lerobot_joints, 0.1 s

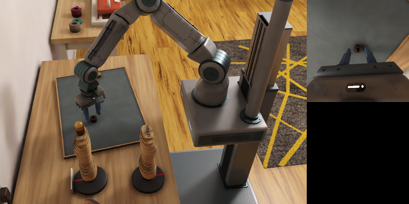R joints 28 47 51 101 -44 54 95, 575 67 45, 0 1 -100, 81 59 1, 44. Torso joints 497. Base. Camera 438 1070 1014, -9 -73 -67, -99 11 1
{"j1.pos": 28.3, "j2.pos": 46.7, "j3.pos": 50.8, "j4.pos": 101.2, "j5.pos": -43.7, "j6.pos": 53.7, "j7.pos": 94.9, "grip.pos": 40, "t1.pos": 497.0, "forward.pos": 0.0, "left.pos": 0.0, "turn_left.pos": 0.0}

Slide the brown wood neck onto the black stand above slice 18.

{"j1.pos": 27.5, "j2.pos": 47.8, "j3.pos": 49.5, "j4.pos": 101.8, "j5.pos": -45.0, "j6.pos": 52.0, "j7.pos": 95.9, "grip.pos": 40, "t1.pos": 496.7, "forward.pos": 0.0, "left.pos": 0.0, "turn_left.pos": 0.0}
